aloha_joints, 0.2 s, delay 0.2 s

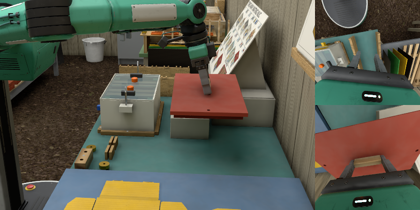R joints 109 47 -107 89 -88 76 -139, 701 -310 982, 26 -1 -97, 1 100 -1, 80. L joints 124 57 -110 135 -70 84 -126, 390 226 1001, -1 0 -100, 34 94 0, 43. Torso joints 553. Base. Camera 652 -1400 1344, -8 93 -36, 100 8 0
[2.172, 0.998, -1.912, 2.358, -1.222, 1.472, -2.199, 0.39, 1.897, 0.816, -1.870, 1.545, -1.530, 1.321, -2.419, 0.72, 0.553, 0.000, 0.000, 0.000]

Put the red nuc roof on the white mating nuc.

[2.173, 0.998, -1.912, 2.357, -1.221, 1.474, -2.200, 0.39, 1.997, 0.943, -1.854, 1.868, -1.524, 1.405, -2.234, 0.55, 0.553, 0.000, 0.000, 0.000]
